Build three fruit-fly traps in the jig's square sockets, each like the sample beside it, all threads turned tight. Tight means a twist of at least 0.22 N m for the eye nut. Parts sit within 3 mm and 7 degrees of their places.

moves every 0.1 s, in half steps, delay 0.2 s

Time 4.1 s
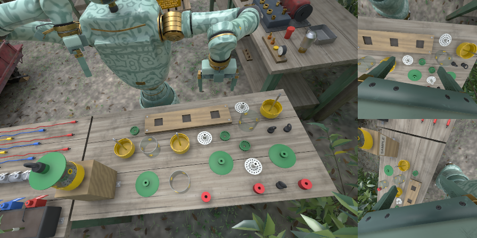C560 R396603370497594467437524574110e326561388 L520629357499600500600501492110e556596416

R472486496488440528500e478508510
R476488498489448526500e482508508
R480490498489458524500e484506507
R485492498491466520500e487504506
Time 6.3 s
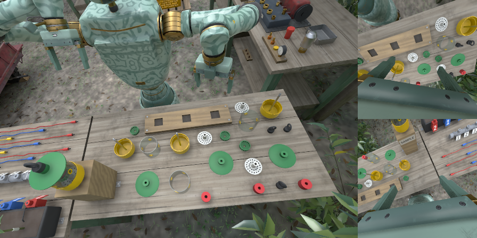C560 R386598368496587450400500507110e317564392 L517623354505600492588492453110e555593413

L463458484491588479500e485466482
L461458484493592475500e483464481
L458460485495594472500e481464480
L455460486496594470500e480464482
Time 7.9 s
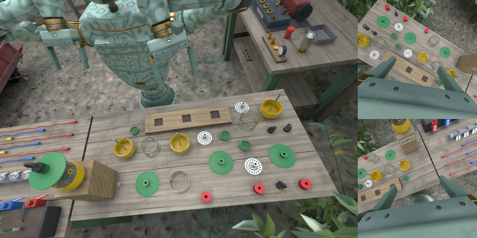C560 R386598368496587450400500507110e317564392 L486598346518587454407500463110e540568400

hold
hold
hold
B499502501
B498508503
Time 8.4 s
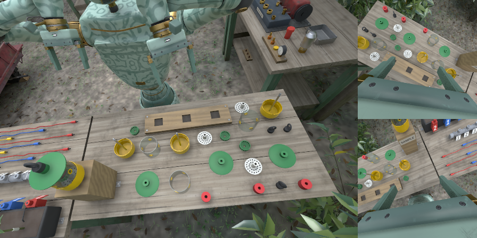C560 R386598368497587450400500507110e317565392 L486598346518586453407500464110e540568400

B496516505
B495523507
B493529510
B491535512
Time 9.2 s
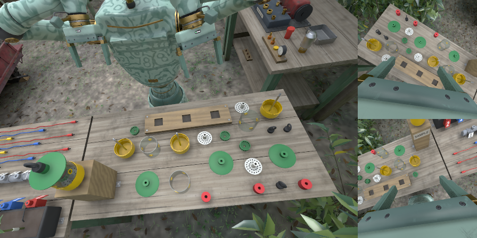C560 R410598370499587450400500502110e337565391 L512598353520586454408500460110e560568409

B487549517
B488548516
B488546516
B489543515
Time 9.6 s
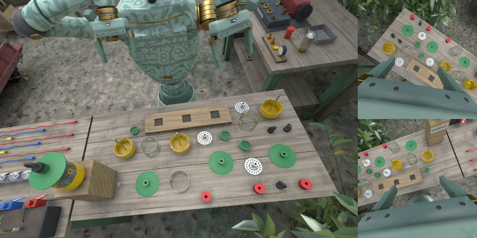C560 R436598374501587450400500497110e361565391 L538598362522586455411500455110e583568420

B490539513
B491534511
B493529510
B495522508
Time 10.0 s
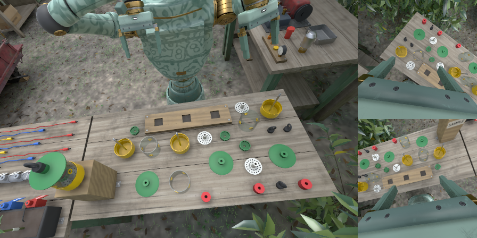C560 R457598378503587450400500493110e383564392 L560598370524586456413500452110e604568430

B496515505
B498507502
hold
hold
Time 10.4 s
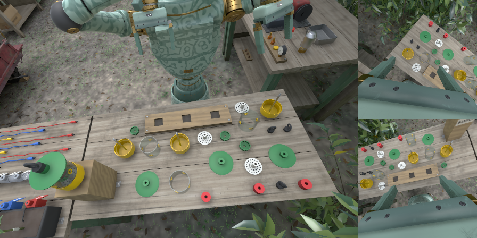C560 R468598381504587450400500491110e395564393 L571598375525586456414500450110e615568437

hold
hold
hold
hold
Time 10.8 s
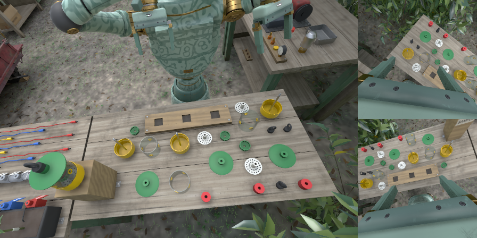C560 R467598380504587450400500491110e395565393 L570598375525586456414500450110e615568436

hold
hold
hold
E488499
E462498
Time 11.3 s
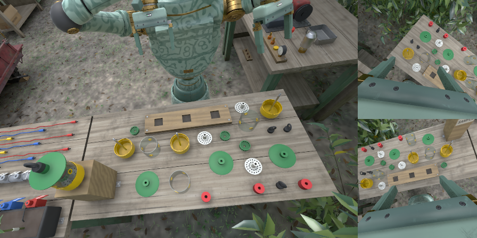C560 R467598380504587450400500491110e395565393 L570598375525586456414500450110e615568436

E428497
E401496
E391495
E402496
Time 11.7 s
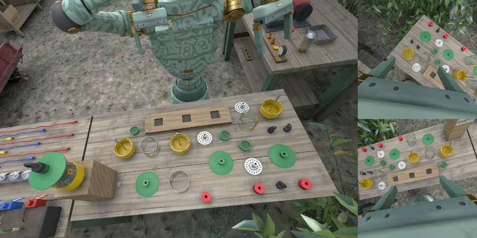C560 R467598380504587450400500491110e395565393 L570598375525586456414500450110e615568436

E432497
hold
hold
hold
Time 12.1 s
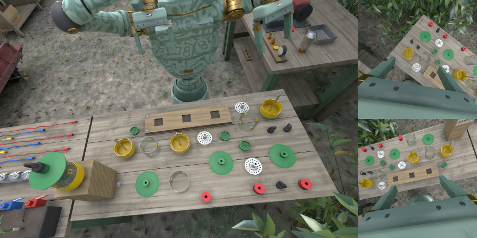C560 R467598380504587450400500491110e395565393 L570598375525586456414500450110e615568436

hold
hold
hold
R487510487500508500500 L512514495500498500500
R474520472498516500500 L527532486498494500500
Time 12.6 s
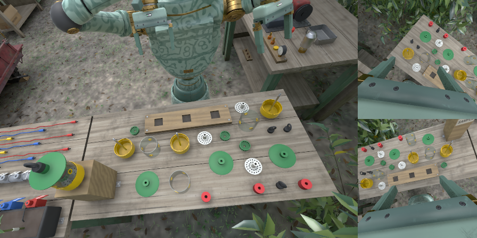C560 R467598380504587450400500491110e395565393 L570598375525586456414500450110e615568437

R461530459498522500500 L542550478496490498500
R452538450498526500462 L550562474496490498462
R445544441498532500500 L555570473496488498500
R439546437498536502500 L557576471496486498500
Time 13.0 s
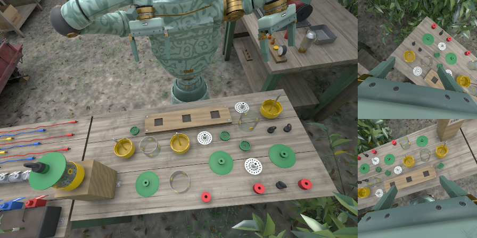C560 R461603373498586449400500504109e392568393 L577606371528586457416500445110e617573436

R437548434498536502500 L557582471496486498500
R437548434496536502500 L550586474496486496500
R437550434496538502500 L542592482496486496500
R437550434496536502500 L531592485494488496500
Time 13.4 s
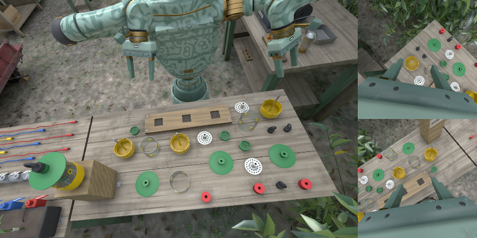C560 R447615358483585451405500532072e384578392 L590625364534584458423500436072e623587436

R437548434496536502500 L523580490496490498500
R437548434498538502500 L512562497496492498500
R437548436498538502500e497540490 L504538500e500510496
R437548436496536502500 L500524500498498500500e498500496
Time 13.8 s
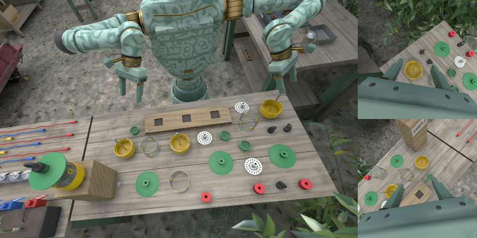C560 R436624345471584455415500553072e382584392 L595641361539582459428500431072e624593436

R437548436496536502500 L498512500500498500500
R439548437498536504500 L500506500
R439548437498536504500
R443548439498534502500
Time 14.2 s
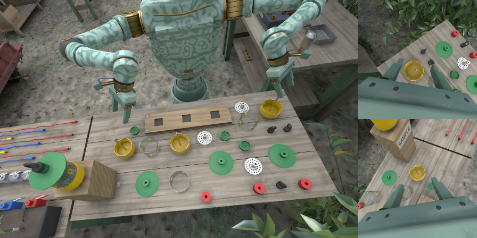C560 R422635332459583464433500574072e382592389 L595646361540582459429499429072e624594435

R452540450498528502500 L500498502
R463528463498522502500
R478516476496514502500
R489508485498508500500
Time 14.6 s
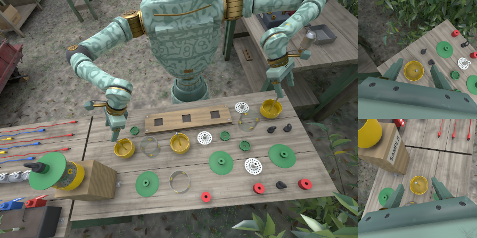C560 R411644320450582474452499588072e386598385 L595646361540582459429500429072e624594435

R497504494
R500504498
hold
hold
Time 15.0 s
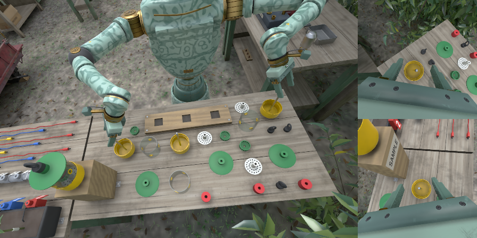C560 R408646317448582476457499590072e388600384 L595646361540582459429499429072e624594435

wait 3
R500498502 L500498502
hold
hold
R500498502
hold
R500502502500500500462
R500518502
R500540500
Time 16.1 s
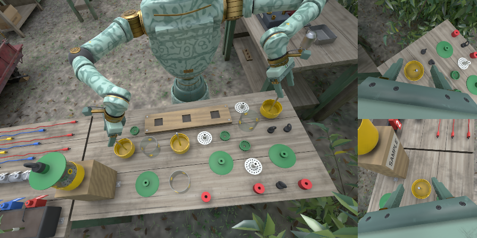C560 R409646317448582476457499590072e387600384 L595646361540582459429499429072e624594435

R498560500
R498572500
R498566500
R500554500
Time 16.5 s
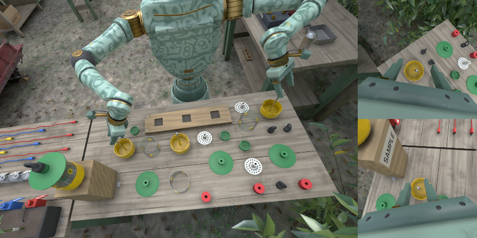C560 R409654317448582476457499590034e387604384 L595646361540582459429499429072e624594435

R502536502498500500500 L500498502
R500522502
R500510502
R500504500
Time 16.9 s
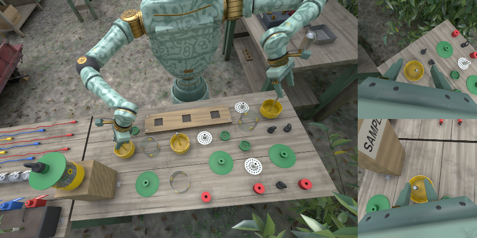C560 R409667317448582475457500590034e388611383 L595646361540582459429499429072e624594435

hold
hold
R500498502500500500466
hold
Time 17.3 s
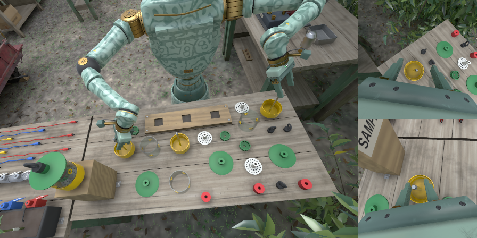C560 R409668317448582475457500590034e388611383 L595646362540582459429499429072e624594435

hold
hold
R500496500
R500478502500498498500
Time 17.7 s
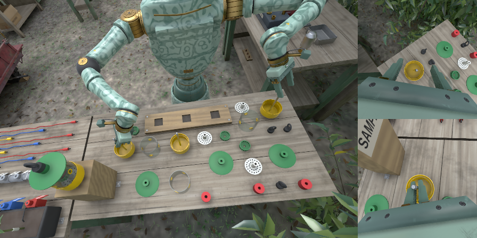C560 R409668317448582475457500590007e388611383 L595646362540582459429499429072e624594435

R503458506501494494500
R514444521503488488500
R527440540506482482500
R539442562506478478500
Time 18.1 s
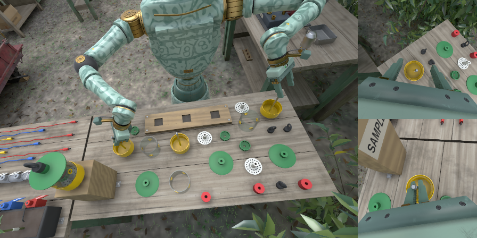C560 R409662318452584474454501589007e387609384 L595646361540582459429500429072e624594435

R546448576506476476500
R551452585508474477500
R553452587510474475500
R553452589512476475500
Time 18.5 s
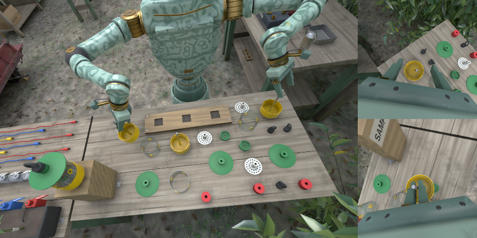C560 R417651331470591471440506580007e378603391 L595646361540582459429499429072e624594435

R551452589512476475500
R551452589512476477500
R553452589514476477500
R553450589516476477500
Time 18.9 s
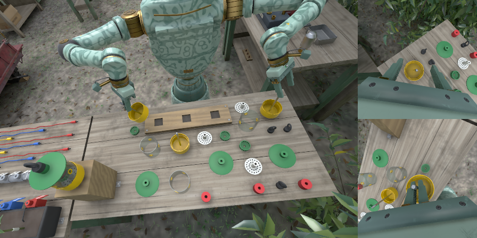C560 R428641350492596474428512569007e371599398 L595646361540582459429499429072e624594435

R552450591516476475500
R550450593516476477500
R549452588516478479500
R540460572515484483500
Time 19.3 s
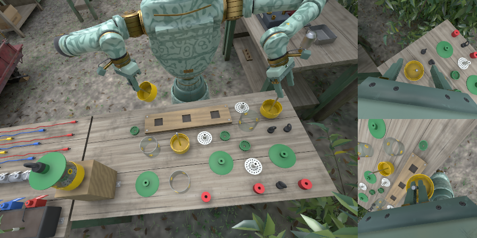C560 R439630368511598485420518557007e368595403 L595646361540582459429499429072e624594435

R530470553511488487500
R519482534509492491500
R510490519504494494500
R507494511
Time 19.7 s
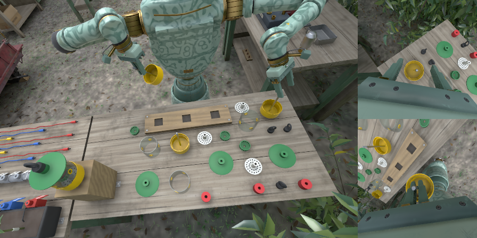C560 R447623383523597496416522549007e367592405 L595646362540582459429499429072e624594435

R503496506
hold
hold
R500498500502500498500
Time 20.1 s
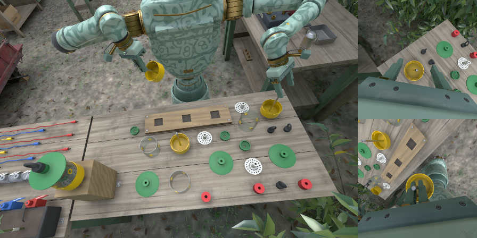C560 R447622384524597497415523548007e367591404 L595646362540582459429499429072e624594435

hold
hold
R506510495496498506500
R513520487489498511500
R522532480485496515500
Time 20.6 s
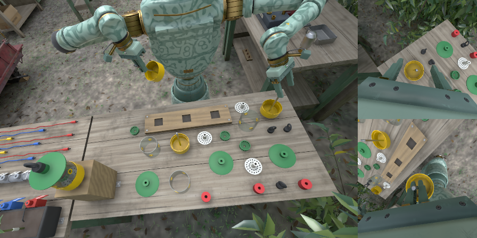C560 R447622384525597498415523548007e367591405 L595646361540582459429499429072e624594435

R526538476482494519500
R528544472478494522500
R529546468476496522500
R531546469476496522500
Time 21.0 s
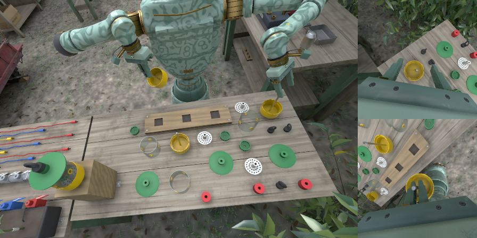C560 R451629380515598489412518543007e373591397 L595646362540582459429500429072e624594435

R531546469476496522500
R531546471476496522500
R528548472474498522500
R522552474474498520500
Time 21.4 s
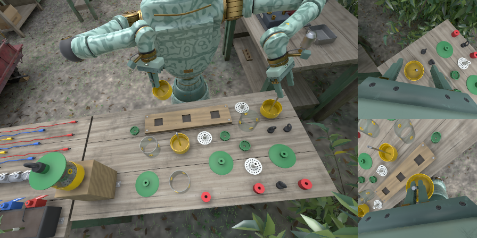C560 R458639373499596472408510538007e386590386 L595646362540582459429500429072e624594435

R518554477474498520500
R511546485479498516500
R505534492485498513500
R500522498489500507500
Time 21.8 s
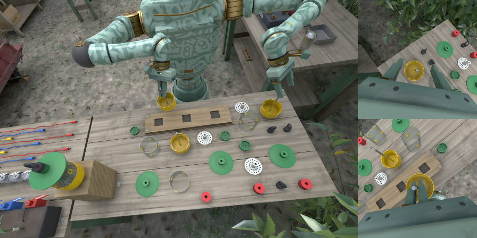C560 R463650367485588455407503536007e401592378 L595646362540582459429500429072e624594435

R500514500494500503500
R500508500498500502500
R498506500
hold
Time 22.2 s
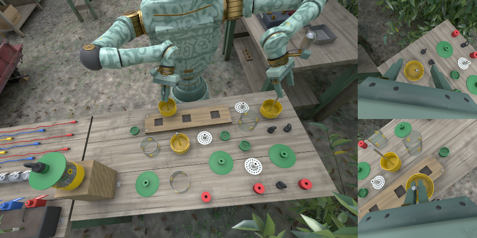C560 R464656366480582447406500535007e407593376 L595646362540582459429499429072e624594435

hold
hold
R523502492
R548506482
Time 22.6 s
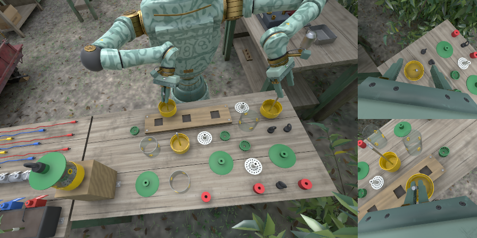C560 R463657366480582447406499535007e407594376 L595646362540582459429499429072e624594435

R568510474
R577510470
R579510469
R575510470
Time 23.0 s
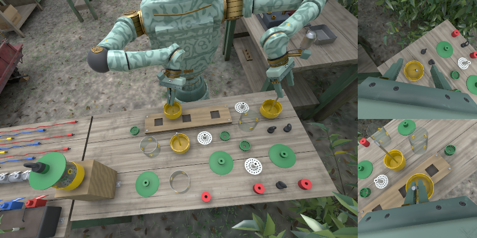C560 R472658362479582447407499536007e415595373 L595646362540582459429500429072e624594435

R546510482
R517508493
R500508500
R500508502
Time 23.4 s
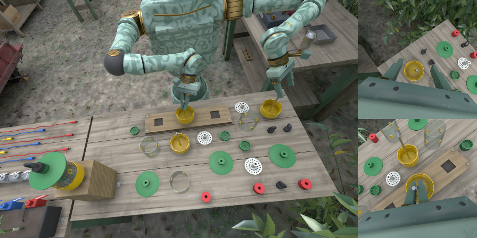C560 R486661357479582447406499535007e428599371 L595646361540582459429499429072e624594435

R500510502
R500510502500500502500
R498514500
R498512498
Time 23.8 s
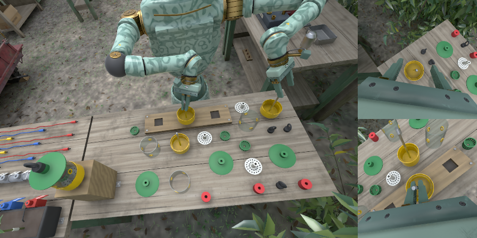C560 R487663357480582447406500535007e429601371 L595646362540582459429499429072e624594435

hold
R498504500
hold
hold
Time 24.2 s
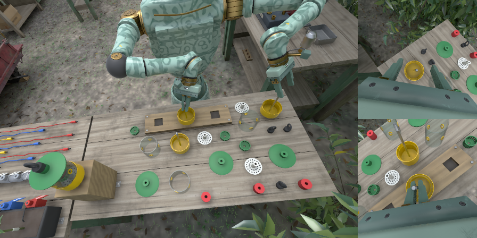C560 R487664357479583447406499535007e429602371 L595646362540582459429499429072e624594435

R498504500498500500527
hold
hold
hold
R500488502e500498500 L498508502500500500462
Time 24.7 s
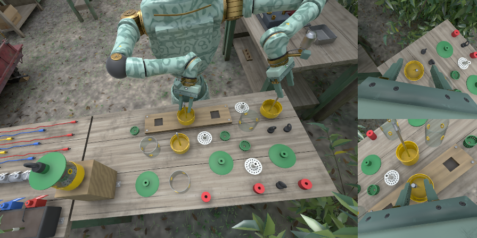C560 R487665357480582447406499535034e429602371 L595646361540582459429500429072e624594435

R500468502e500482502 L496528500
R500444500e498458504 L496550500
R500422500500502500500e499438508 L498566500500500502500
R495422484500508500500e493446507 L498570502
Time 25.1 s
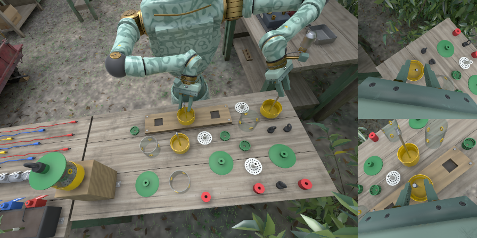C560 R487659357480582447406500535034e428598372 L594652361540582459429500429034e623596433

R486434453500520500500 L498560502
R478458426500528500538 L498546502
R476482410500530500500 L498528500
R474498403500530500500 L500516502
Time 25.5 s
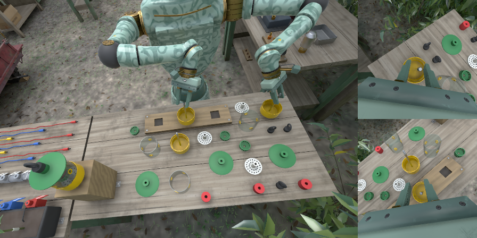C560 R485646350475582449410500544034e427590373 L594664361540582459430499429034e623600432

R475504399498530502500 L500506500
R478504410498526502500 L500502500500500500466
R482504428498522500500
R486502451498514500500
